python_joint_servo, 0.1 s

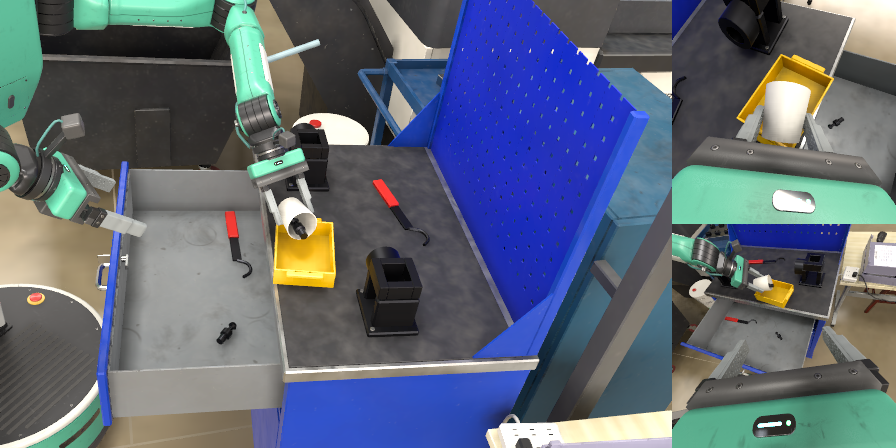R joints 55 35 -29 114 -101 83 -6, 597 -116 1148, 36 70 -62, 90 -44 2, 110. L joints 81 58 -95 106 -125 45 23, 686 268 936, 62 -23 -75, -56 -80 -22, 58. Torso joints 640. Camera 1199 -717 1809, -31 72 -62, 87 48 13
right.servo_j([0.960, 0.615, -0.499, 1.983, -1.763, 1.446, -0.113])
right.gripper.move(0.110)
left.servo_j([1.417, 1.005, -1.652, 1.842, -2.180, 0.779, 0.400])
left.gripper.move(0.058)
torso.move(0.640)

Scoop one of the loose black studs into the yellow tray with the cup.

left.servo_j([1.473, 0.935, -1.677, 1.778, -2.048, 0.927, 0.310])
left.gripper.move(0.048)
